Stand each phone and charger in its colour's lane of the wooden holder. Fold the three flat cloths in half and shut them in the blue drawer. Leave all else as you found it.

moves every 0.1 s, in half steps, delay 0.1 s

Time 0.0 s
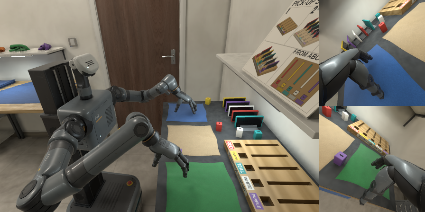C527 R501632371500600500598500481096t517487622i529606624m506607625r482607621e407616331 L531643498500600501402499519096t517513622i529394623m506393625r482393621e458642562

hold
R500496500 L500496500
R500484500e500484500 L500484500e500484500
R500470500e500468500 L500470500e500468500
R500456500e500458500 L500456500e500458500
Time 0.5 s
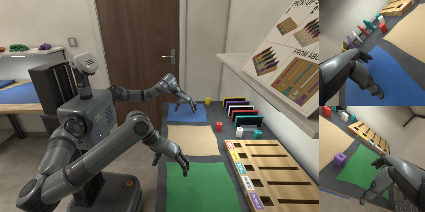C527 R501629371500600500598500481096t517487622i529606624m506607625r482607621e407613331 L531639498500600501402499519096t517513622i529394623m506393625r482393621e459638562

R497448501e503454499 L500448500e503454499
R500448500e502454501 L500448500e503454499
R500452500e502456501 L499452502e503456499
R500462500e500460500 L498462499e500462500
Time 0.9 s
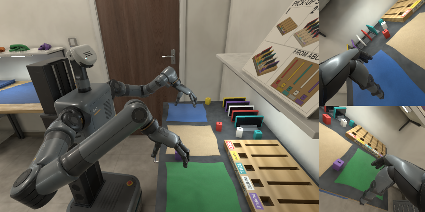C527 R501618371500600500598500481096t517487622i529606624m506607625r482607621e407603331 L531629498500600501402499519096t517513622i529394623m506393625r482393621e459628562

R500462500e500462500 L500462500e500462500
R500462500e500462500 L500462500e500462500
R500464500e500462500 L500464500e500462500
R500464500e498462499 L500464500e497462501
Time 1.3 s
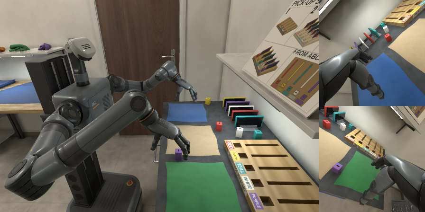C527 R501610371500600500598500481096t517487622i529606624m506607625r482607621e407595331 L531621498500600501402499519096t517513622i529394623m506393625r482393621e459620562

R500460500e498460499 L500460500e497458501
R500462500e497458501 L500462500e497458501
R498474499e496466500 L500474500e495468501
hold
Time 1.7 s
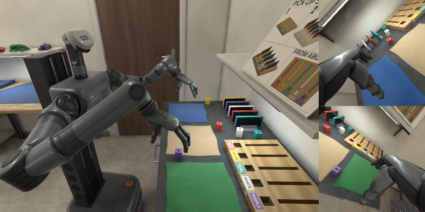C527 R501602371500600500598500481096t517487622i529606624m506607625r482607621e407586331 L531613498500600501402499519096t517513622i529394623m506393625r482393621e458612562

hold
hold
hold
hold
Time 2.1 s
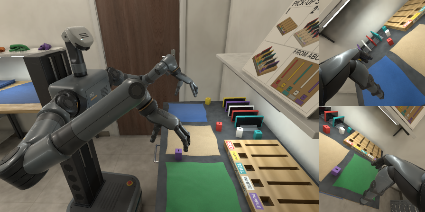C527 R501602371500600500598500481096t517487622i529606623m506607625r482607621e406586331 L531613498500600501402499519096t517513622i529394623m506393625r482393621e458612562

R499498502
R500500504503500499500
R501502514508498498500
R501502531518498497500e496500500
R501502547527498497500e492496498
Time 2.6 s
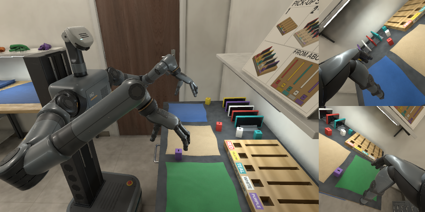C527 R501603375501600507598500482096t517487622i529606623m506607625r482607621e406587331 L531613498500600501402499519096t517513622i529394623m506393625r482393621e458612562

R499498562537498496500e489498498
R496494574547500495500e489508498
R493486584558502496500e483506497
R491476592569504501500e483508497
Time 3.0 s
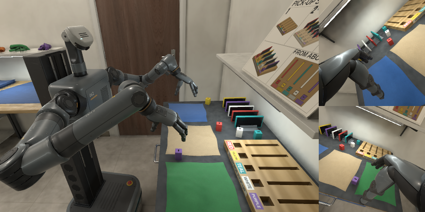C527 R500601391504592539598504482096t517487622i529606623m506607625r482607621e404587330 L531613498499600501402499519096t517513622i529394623m506393625r482393621e458612562

R490460593581508503500e482506499
R490446589592514509500e476506498
R495426573599520516500e476506498
R502414552607526523500e478510499
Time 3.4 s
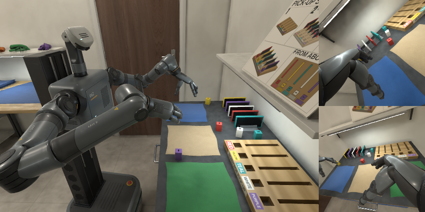C527 R498588411506550586596522481096t517487622i529606623m506607625r482607621e400588330 L531613498500600501402500519096t517513622i529394623m506393625r482393621e458611562

R513412526614532531500e473508498
R530412492621538538500e470504499 L500498500
R544426456622542545500e477506500
R556448419625548551500e477506500
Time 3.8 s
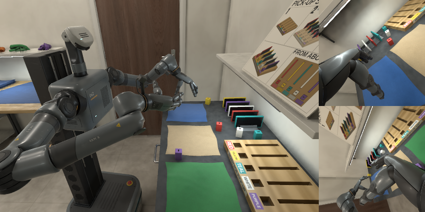C527 R505567411529473592579560493096t517487622i529606623m506607625r482607621e395589330 L531613498500600501402500519096t517513622i529394623m506393625r482393621e458611562

R556472403622550552500e477510500
R545476415621542547500e491518499
R530476436620532544500e505534503
R524490451625524547500
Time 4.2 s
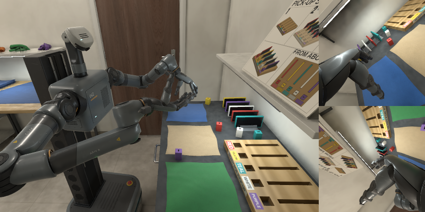C527 R516559391568433530557574536096t517487622i529606623m506607625r482607621e393593330 L531613498500600501402499519096t517513622i529394623m506393625r482393621e459612562

R521522468621520554500
R513546485611516555500e527538509
R505566503600512558500e527534509
R501590514595512564500e527530509
